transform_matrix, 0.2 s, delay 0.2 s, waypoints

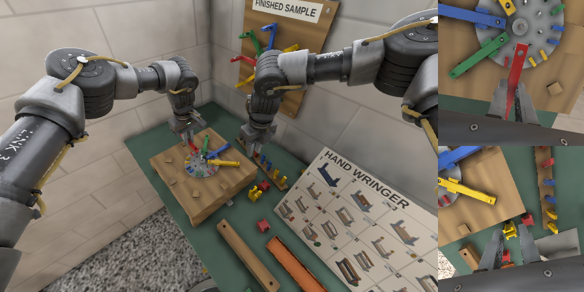R 543 -124 196, 0 0 -100, 49 -87 0, 24. L 636 121 151, -1 0 -100, -62 79 1, 13. Base. Head 0 47. Camera 130 -1 666, 68 0 -73, 0 -100 0
right matrix: 0.874 0.486 0.000 0.543 0.486 -0.874 0.002 -0.124 0.001 -0.002 -1.000 0.196; gripper: 0.024
left matrix: -0.788 -0.615 -0.012 0.636 -0.616 0.788 -0.001 0.121 0.010 0.006 -1.000 0.151; gripper: 0.013
base: 0.000 0.000 0.000
head: -0.001 0.822

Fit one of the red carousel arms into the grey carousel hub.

right matrix: 0.874 0.486 0.000 0.542 0.486 -0.874 0.002 -0.123 0.001 -0.002 -1.000 0.196
left matrix: -0.771 -0.637 -0.005 0.640 -0.637 0.771 0.007 0.122 0.000 0.008 -1.000 0.131; gripper: 0.000
